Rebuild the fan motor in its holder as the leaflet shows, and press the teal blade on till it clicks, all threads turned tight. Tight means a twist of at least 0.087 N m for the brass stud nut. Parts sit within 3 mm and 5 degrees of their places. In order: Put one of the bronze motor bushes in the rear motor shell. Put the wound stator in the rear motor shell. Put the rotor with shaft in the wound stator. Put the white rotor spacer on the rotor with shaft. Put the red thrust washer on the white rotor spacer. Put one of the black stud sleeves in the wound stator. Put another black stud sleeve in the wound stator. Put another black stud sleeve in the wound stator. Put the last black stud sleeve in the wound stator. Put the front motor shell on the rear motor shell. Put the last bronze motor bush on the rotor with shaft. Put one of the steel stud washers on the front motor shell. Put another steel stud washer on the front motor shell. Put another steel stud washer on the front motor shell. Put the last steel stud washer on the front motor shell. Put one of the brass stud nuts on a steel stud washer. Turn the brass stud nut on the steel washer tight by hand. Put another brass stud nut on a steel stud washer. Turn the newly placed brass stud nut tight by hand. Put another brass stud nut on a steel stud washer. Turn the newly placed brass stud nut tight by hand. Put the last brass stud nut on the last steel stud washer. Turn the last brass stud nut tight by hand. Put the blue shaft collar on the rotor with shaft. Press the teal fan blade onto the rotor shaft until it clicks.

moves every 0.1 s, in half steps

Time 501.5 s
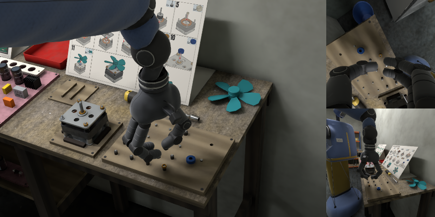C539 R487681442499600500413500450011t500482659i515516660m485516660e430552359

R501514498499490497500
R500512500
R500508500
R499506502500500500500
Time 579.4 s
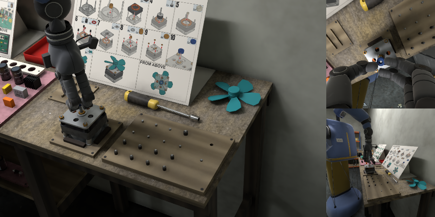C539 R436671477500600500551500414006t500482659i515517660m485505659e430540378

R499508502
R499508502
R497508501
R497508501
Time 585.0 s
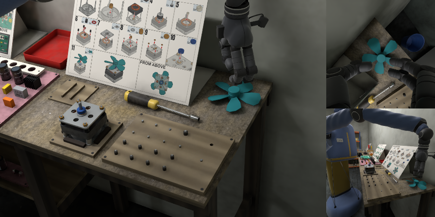C539 R537679509499600500525501403038t500469658i515530660m485529660e438577454

R496512503
R497508501
R496504500
hold
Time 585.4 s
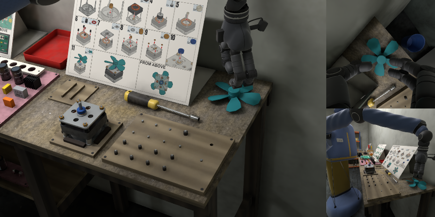C539 R537681509500600500525500403038t500469658i515530660m485529660e438579453

R496498500
hold
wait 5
R495500497
hold
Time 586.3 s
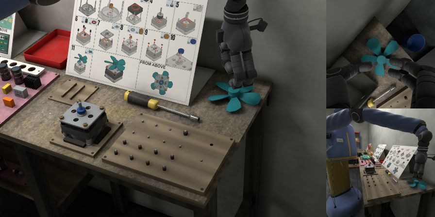C539 R537682509500600500525500403038t500469658i515530660m485529660e439578453

R494498499
hold
hold
R497512496
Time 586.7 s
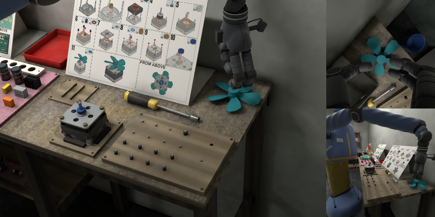C539 R536682509500600501525501403038t500469658i515530660m485529660e439578452

R498526492
R497530494
R497524496
R496518500
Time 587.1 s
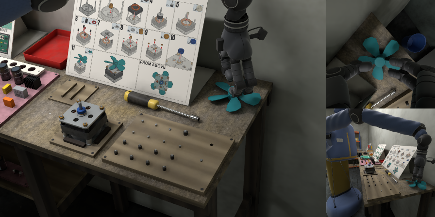C539 R537687508500600500525501403038t500469658i515530660m485529660e440581451

R496512500
R496506500
R496504500
R497502501
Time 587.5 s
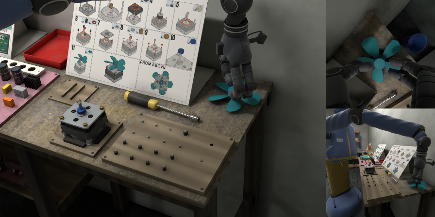C539 R537690507500600501525501403038t500469658i515530660m485529660e440583451

R497502501
hold
Rt500506500i500495500m500496500
Rm500495500
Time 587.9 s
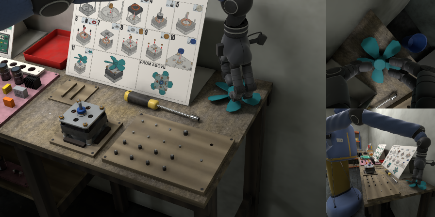C539 R537690508500600501525501403036t500470658i515529660m485529660e440583451

Ri500495500m500495500
Rt500503500i500495500m500495500
Ri500495500m500495500
Rt500502500i500495500m500495500
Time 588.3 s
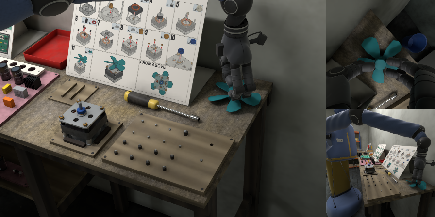C539 R537690508500600501525501403025t500475658i515522660m485522660e440583451

Rt500503500i500495500m500495500
Rt500504500i500495500m500495500
Rt500499500i500500499m500495500
Rt500502498i500498498m500498498
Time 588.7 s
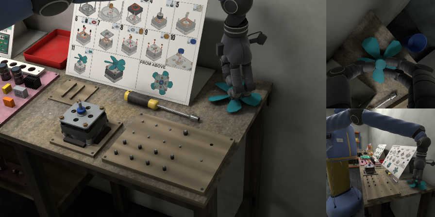C539 R537690508500600501525501403021t500476659i515520661m485519661e440583451

Rt500505497i500495497m500496497
Rt500507496i500495498
Rt500507497m500496498
Rt500508497i500494498m500495498
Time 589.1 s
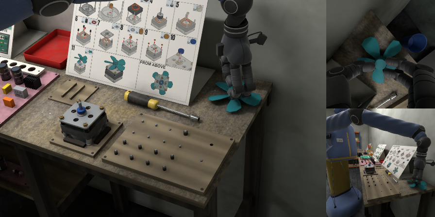C539 R537690508500600501525501403021t500476659i515520660m485518660e440583451

hold
hold
hold
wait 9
R496484498
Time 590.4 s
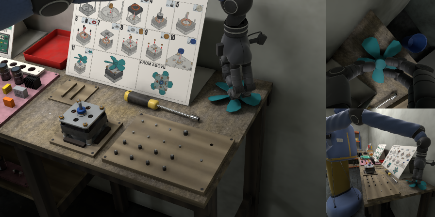C539 R537690508500600501525501403020t500476659i515520660m485518660e440583451

R495468497
R486450488
R473444474
R459448450t500508496i500493497m500494497
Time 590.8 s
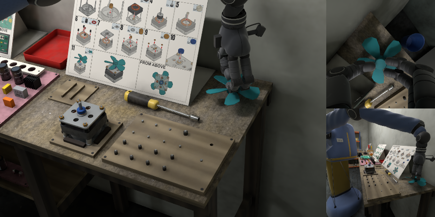C539 R535682505501600500525500403020t500476659i515520660m485518660e440574444

R443458433499500502500t500509495i500492496m500493496
R429464430t500510494i500491496m500492496
R415468435
R403470447
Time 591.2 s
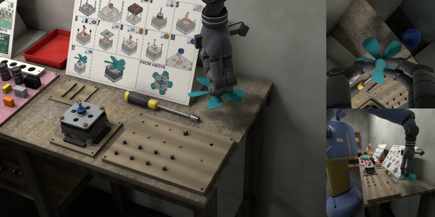C539 R520674491501600500525500403020t500476659i515520660m485518660e441558417

R395470459
R390470472
R387468477
R386468483
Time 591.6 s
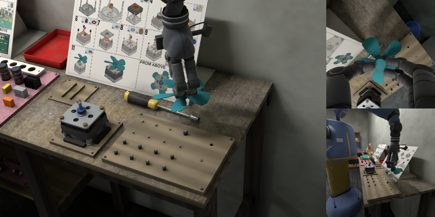C539 R498668483501600500525500403020t500476659i515520660m485518660e437549396

R386468488
R387470491
R385470494
R385470494e481478460
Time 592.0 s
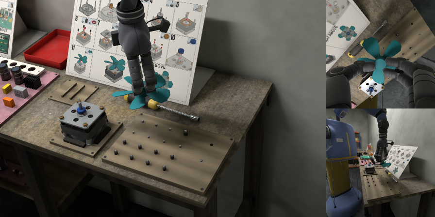C539 R473661480501600500525500403020t500476659i515520660m485518660e433543383

R387470495e481478464
R390472497e484482471
R397476496e486484476
R412486498e491492479
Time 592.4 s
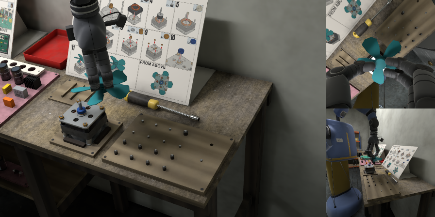C539 R453656478501600500525500403020t500476659i515520661m485518660e428537376

R426500498e496500486
R445510500
R463518501
R479520500t500509495i500492497m500493497
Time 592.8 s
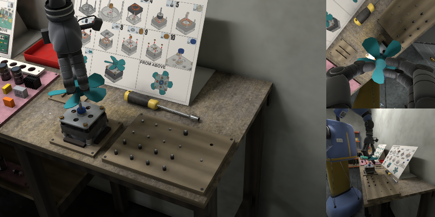C539 R438658477501600500525500403020t500476659i515520661m485518660e428538375

R490518501t500507496i500493497m500495497
R496512503
R496508503
R497504501
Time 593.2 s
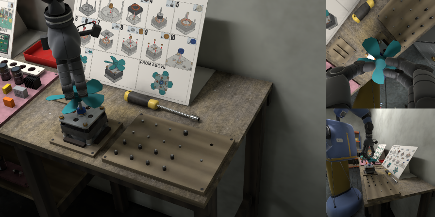C539 R437661477500600500525500403020t500476659i515520661m485518660e429540375

R497502501
hold
hold
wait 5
R500498504
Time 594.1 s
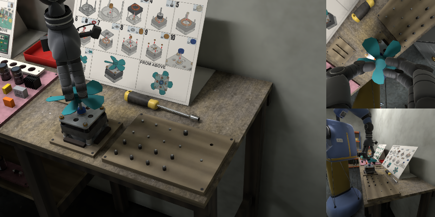C539 R437662477500600500525500403020t500476659i515520661m485518660e430540375

hold
hold
R499496502
hold
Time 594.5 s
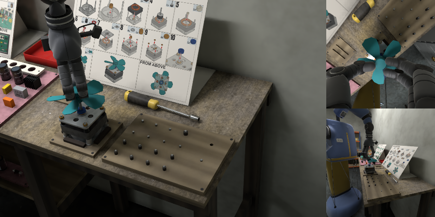C539 R438662478500600500525500403020t500476659i515520661m485518660e430540376

hold
R498502504
R497506505
R498508504
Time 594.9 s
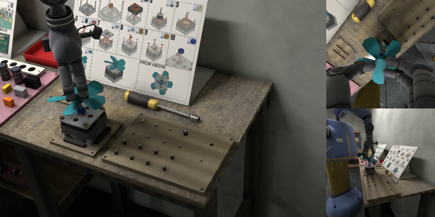C539 R438663478500600500525500403020t500476659i515520661m485518660e430541376

R496508503
R496510503
R497510501
R497508501
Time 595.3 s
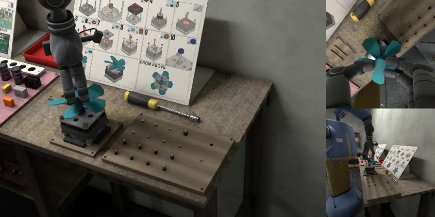C539 R438665478500600500525500403020t500476659i515520661m485518660e431542376

R497508501
R498508504
R498510504
R496508503
